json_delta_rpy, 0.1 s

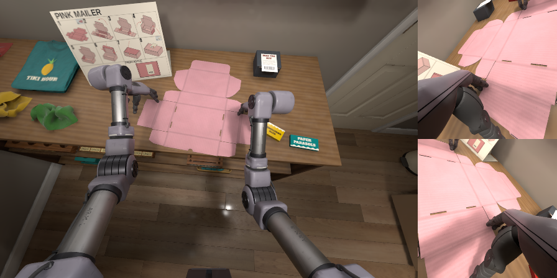R 553 -175 887, -21 -5 -98, 89 41 -21, 96, tips 15 -12 123, 26 105 124, 5 108 125, -16 106 122, -40 102 103. L 638 299 887, -16 12 -98, -70 68 20, 96, tips 15 12 123, 26 -106 124, 5 -108 125, -16 -106 122, -40 -102 103. Base. Head 0 69. Camera 216 0 1526, 36 0 -93, 0 -100 0

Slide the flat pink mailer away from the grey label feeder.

{"right": {"position": {"x": -10.7, "y": 1.6, "z": -0.8}, "rotation": {"roll": 1.1, "pitch": 0.5, "yaw": 0.4}, "middle": {"middle_x": 0.0, "middle_y": -1.6, "middle_z": 0.6}}, "left": {"position": {"x": -10.9, "y": 1.9, "z": 0.0}}}
